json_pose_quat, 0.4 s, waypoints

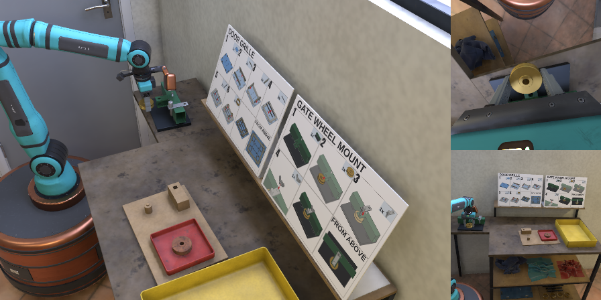R 485 -148 69, 0 0 -100, 7 100 0, 59. Base. Camera 176 -1670 1123, 30 70 -65, 92 -39 0
{"arm": {"position": [0.485, -0.148, 0.069], "rotation": [0.001, 0.033, 0.999, 0.000], "gripper": 0.059}, "base": [0.000, 0.000, 0.000]}

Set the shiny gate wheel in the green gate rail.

{"arm": {"position": [0.492, -0.150, 0.068], "gripper": 0.049}}
